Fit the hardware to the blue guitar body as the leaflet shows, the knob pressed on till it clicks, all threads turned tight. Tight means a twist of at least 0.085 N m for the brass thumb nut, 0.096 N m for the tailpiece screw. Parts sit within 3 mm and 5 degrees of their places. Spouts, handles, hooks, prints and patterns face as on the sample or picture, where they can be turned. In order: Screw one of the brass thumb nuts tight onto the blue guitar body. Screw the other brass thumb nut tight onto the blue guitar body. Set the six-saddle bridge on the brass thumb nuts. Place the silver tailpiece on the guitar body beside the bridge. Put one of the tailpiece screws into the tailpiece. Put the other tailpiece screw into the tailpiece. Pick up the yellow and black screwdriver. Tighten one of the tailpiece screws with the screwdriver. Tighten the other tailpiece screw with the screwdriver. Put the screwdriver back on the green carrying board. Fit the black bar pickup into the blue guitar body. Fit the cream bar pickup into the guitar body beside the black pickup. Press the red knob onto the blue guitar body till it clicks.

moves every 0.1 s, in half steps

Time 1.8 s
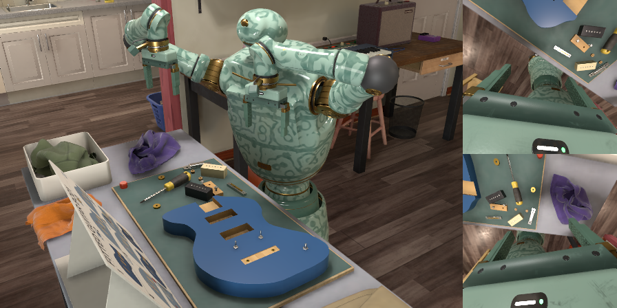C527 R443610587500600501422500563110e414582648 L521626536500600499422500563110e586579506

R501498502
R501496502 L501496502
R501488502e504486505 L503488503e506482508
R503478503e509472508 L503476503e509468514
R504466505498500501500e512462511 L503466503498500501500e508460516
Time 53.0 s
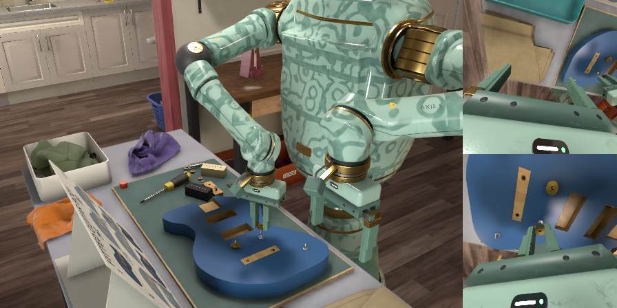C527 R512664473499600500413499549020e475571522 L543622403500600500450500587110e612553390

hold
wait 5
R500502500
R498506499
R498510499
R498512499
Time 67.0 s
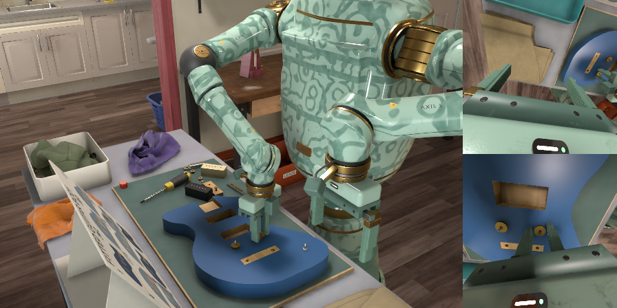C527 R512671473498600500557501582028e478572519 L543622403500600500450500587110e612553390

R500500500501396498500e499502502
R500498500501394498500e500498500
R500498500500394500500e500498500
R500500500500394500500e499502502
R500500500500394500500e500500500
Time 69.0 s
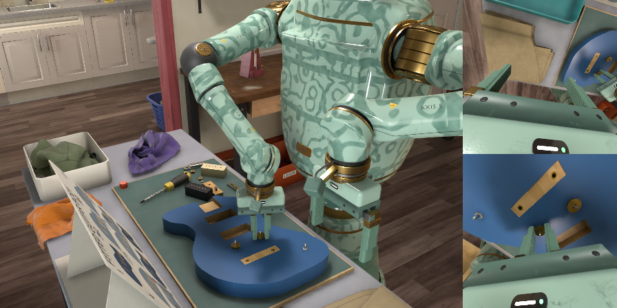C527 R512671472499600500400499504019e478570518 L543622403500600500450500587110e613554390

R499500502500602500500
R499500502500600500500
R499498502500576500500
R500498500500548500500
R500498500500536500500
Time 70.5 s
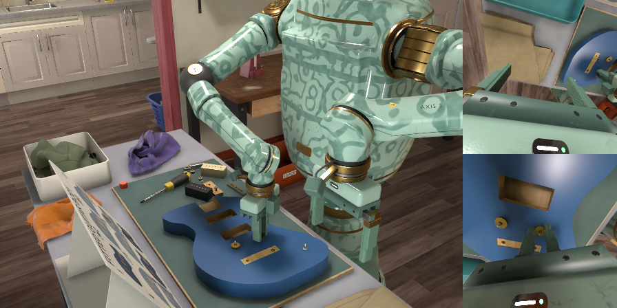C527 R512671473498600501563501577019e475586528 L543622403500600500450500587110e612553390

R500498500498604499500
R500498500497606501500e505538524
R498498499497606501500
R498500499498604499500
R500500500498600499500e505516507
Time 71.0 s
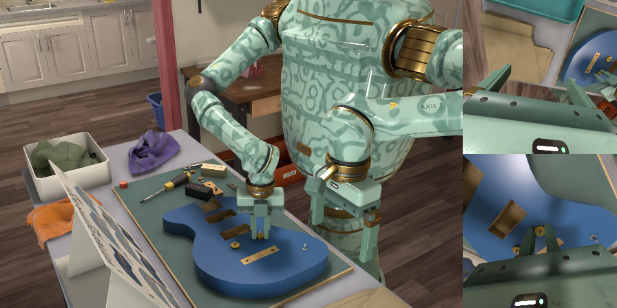C527 R512671473499600500599501487019e477596533 L543622403500600500450500587110e612553390

R500500500500576500500
R498500499500548500500e499500497
R498500499500536500500e498494496
R498500499499534502500
R498500499499534502500e499496497
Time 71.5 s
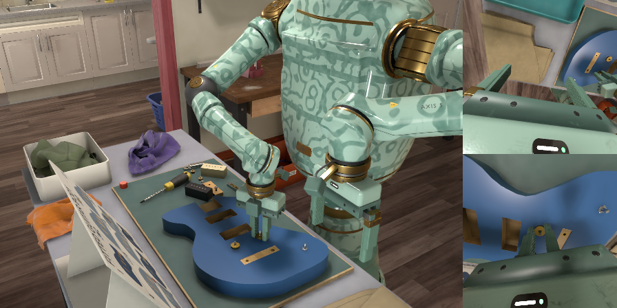C527 R512671473498600501583502445019e477596533 L543622403500600500450500587110e612553390

R498500499500538500500e498494496
R498500499498562499500e498498499
R499500497497586501500e501504503
R498500499499572502500e503500499
R498500499500548500500e499496497
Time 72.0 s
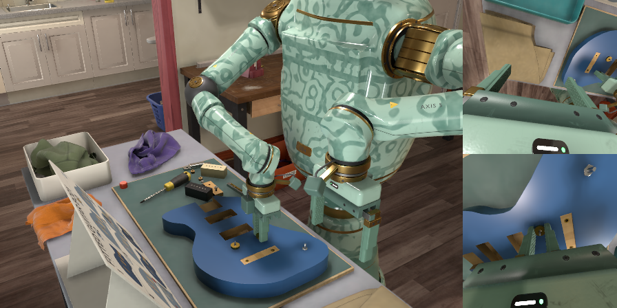C527 R512671473499600501537501407019e477596533 L543622403500600500450500587110e612553390

R498500499500536500500
R498500499499534502500
R498500499499534502500e500498500
R498500499498538499500e498492496
R498500499498564499500e498492496
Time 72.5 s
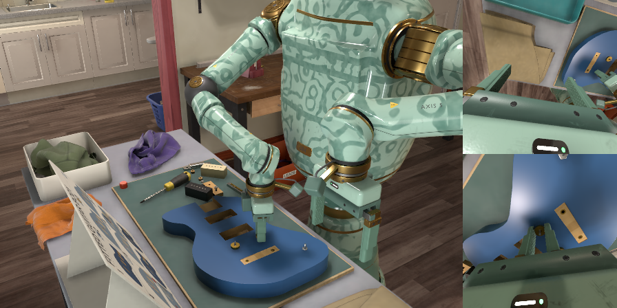C527 R512671473499600500500500400019e477596533 L543622403500600500450500587110e612553390

R498500499499590502500e499496497
R498500499499602502500e503506502
R498500499498598499509
R498500499498564499500
R500500500500518500500
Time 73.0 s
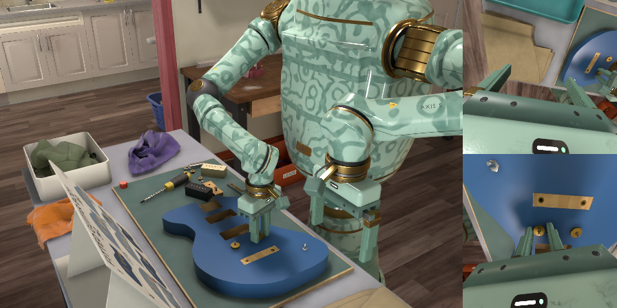C527 R512671473499600500431499428028e478599535 L543622403500600500450500587110e612553390

R503500499502460501500
R503500502502416501500
R501498503500398500500
R502498501500394500500
R502500501500394500500
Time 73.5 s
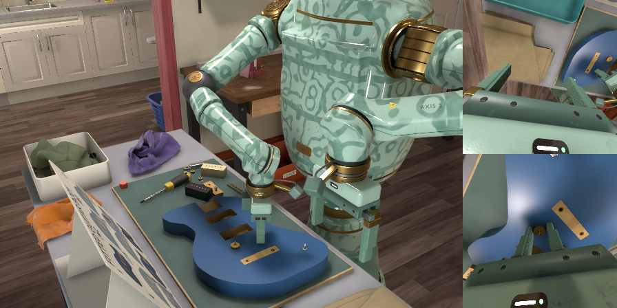C527 R512671473498600500507500400028e477592531 L543622403500600500450500587110e612553390

R501500503500396500500
R501498503502396501500
R501498503502394501500
R501500503501396498500
R501500503501396498500
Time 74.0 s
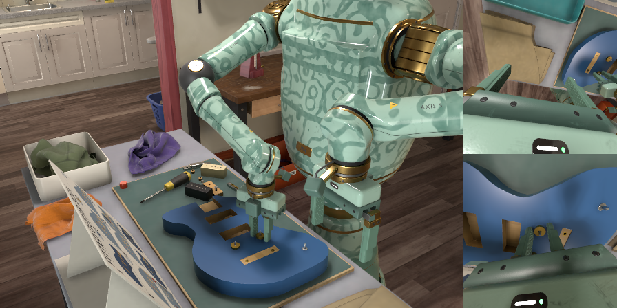C527 R512672473498600500588501452028e476583526 L543622403500600500450500587110e612553390

R500498500500396500500
R500498500500394500500
R499500502500394500500
R499500502500402500500
R500498500500440500500
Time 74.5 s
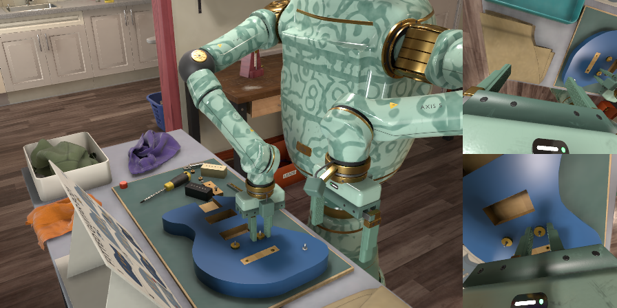C527 R512672473498600500590502543028e476576521 L543622403500600500450500587110e612553390

hold
hold
hold
R500500500500504500488
R500500500500514500500
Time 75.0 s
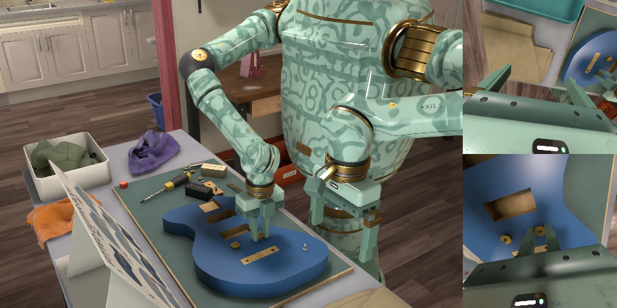C527 R512671473498600500590502544020e477575521 L543622403500600500450500587110e612553390

R502500501500550500500
R502500501500586500500
R502500501500602500500
R502500501500604500500
R502500501500604500500
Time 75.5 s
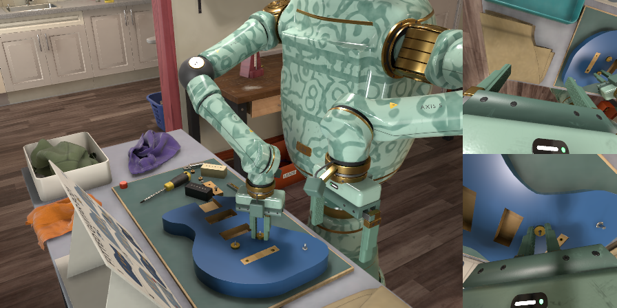C527 R512671473498600500593502462020e476581525 L543622403500600500450500587110e612553390

R500500500500492500500
hold
hold
hold
hold
R500500500500522500500
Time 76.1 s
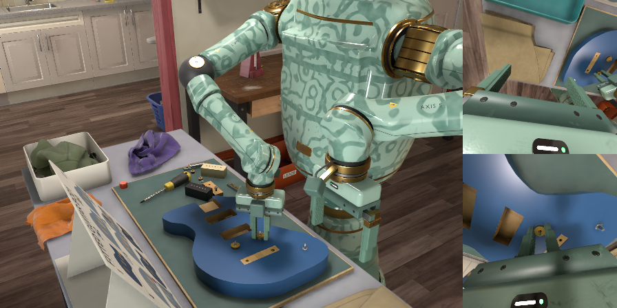C527 R512671473498600500597502475019e476580524 L543622403500600500450500587110e612553390

R500500500500546500500
R500500500500554500500
R500500500500550500500
R500500500500532500500
hold
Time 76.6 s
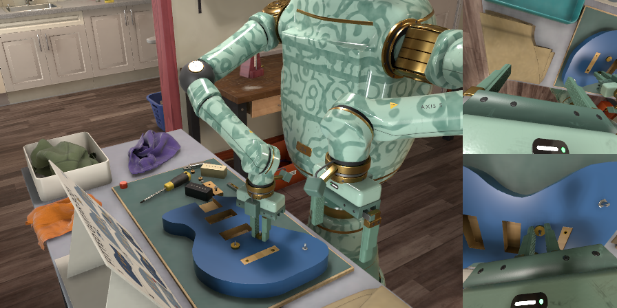C527 R512671473498600501579502439019e476584526 L543622403500600500450500587110e612553390

hold
R500500500499510502496
R500500500499518502500
R500500500498514499500
hold
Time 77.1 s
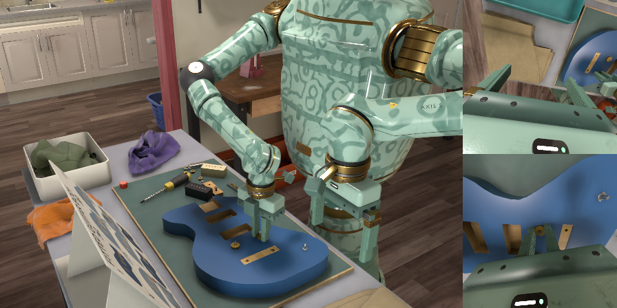C527 R512672473498600500573502432019e476585527 L543622403500600500450500587110e612553390

hold
R500498500500500500500
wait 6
R500496500500510500505
R500496500500518500500
R500498500500514500500
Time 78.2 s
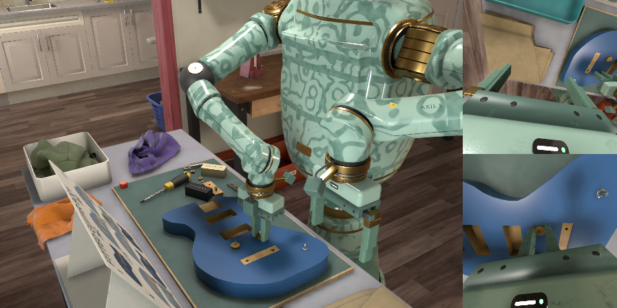C527 R512671473498600500569501427019e476585527 L543622403500600500450500587110e612553390

R502498501500508500500
hold
hold
hold
hold
R502498501500502500512
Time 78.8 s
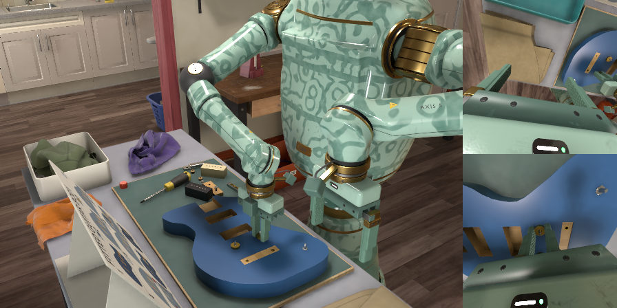C527 R512671473498600500567501426019e476585527 L543622403500600500450500587110e612553390

hold
hold
R499498502500502500500
hold
hold
